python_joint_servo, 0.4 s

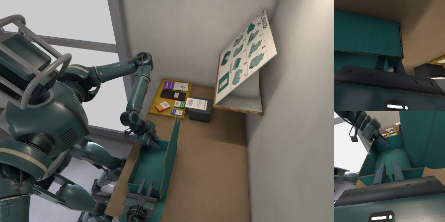R joints 47 61 -60 102 -35 50 -85, 437 -129 867, 5 97 -25, 100 -5 2, 21. L joints 100 28 -109 124 -123 81 -84, 439 78 841, 54 4 -84, 7 99 10, 21. Torso joints 282. Base. Camera 565 -461 1637, -11 69 -72, 99 15 0
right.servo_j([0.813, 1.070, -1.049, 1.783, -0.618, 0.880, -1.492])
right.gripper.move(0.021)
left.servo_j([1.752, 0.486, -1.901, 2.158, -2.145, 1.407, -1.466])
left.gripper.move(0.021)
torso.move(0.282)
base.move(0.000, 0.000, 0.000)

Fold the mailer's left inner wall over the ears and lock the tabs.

right.servo_j([0.810, 1.066, -1.058, 1.775, -0.627, 0.881, -1.490])
right.gripper.move(0.023)
left.servo_j([1.724, 0.589, -1.899, 2.185, -2.174, 1.317, -1.470])
left.gripper.move(0.009)
torso.move(0.280)
